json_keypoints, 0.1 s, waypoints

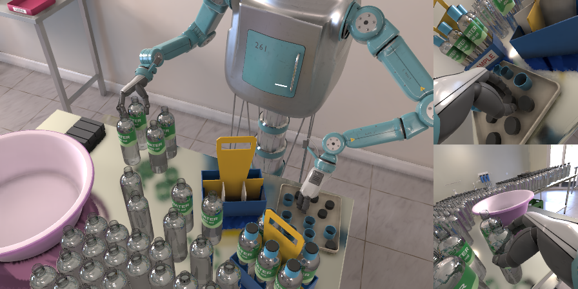R 409 -352 157, 50 65 -57, 79 -61 0, 51, tips 14 14 124, 21 80 125, 4 81 125. L 350 269 21, 0 0 -100, -100 0 0, 21, tips 15 -28 124, 21 -63 125, 4 -64 126. Base. Camera 1123 385 1003, -61 -36 -71, -52 85 2
{"right": {"points": [348.4, -430.1, 225.8, 380.8, -330.5, 157.4, 437.1, -374.2, 157.4], "thumb": [13.9, 14.0, 124.2], "index": [20.6, 79.7, 125.0], "middle": [3.6, 80.8, 125.1]}, "left": {"points": [349.7, 268.2, 140.9, 329.5, 268.6, 20.9, 370.1, 268.5, 20.9], "thumb": [15.4, -28.0, 124.1], "index": [21.5, -63.4, 125.3], "middle": [4.0, -63.8, 125.5]}, "base": [0.0, 0.0, 0.000]}

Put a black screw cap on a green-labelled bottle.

{"right": {"points": [337.7, -427.3, 232.4, 374.5, -332.0, 163.2, 420.0, -366.7, 163.3], "thumb": [16.9, 36.1, 120.2], "index": [20.2, 63.3, 122.3], "middle": [3.9, 73.4, 123.9]}, "left": {"points": [349.9, 268.0, 149.5, 336.7, 268.7, 29.5, 362.9, 268.6, 29.5], "thumb": [16.0, -42.6, 120.3], "index": [20.8, -55.2, 123.0], "middle": [4.7, -57.3, 123.5]}, "base": [0.1, -0.1, 0.000]}
